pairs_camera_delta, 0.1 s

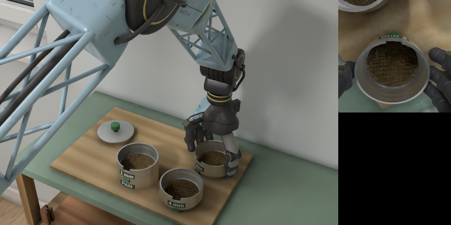R 118 110 1172, -1 80 60, -52 -51 68, 105, tips 0 -69 176, 30 59 178, 0 59 178, -30 58 178. Camera 826, 2 -81 -59

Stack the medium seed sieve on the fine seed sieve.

position x=+0 y=+0 z=+0 rotation rx=+0.1 ry=+0.1 rz=+0.0 grip=-20 thumb thumb_x=+0 thumb_y=+21 thumb_z=+0 index index_x=+0 index_y=-7 index_z=+1 middle middle_x=+0 middle_y=-7 middle_z=+1 ring ring_x=+0 ring_y=-7 ring_z=+1
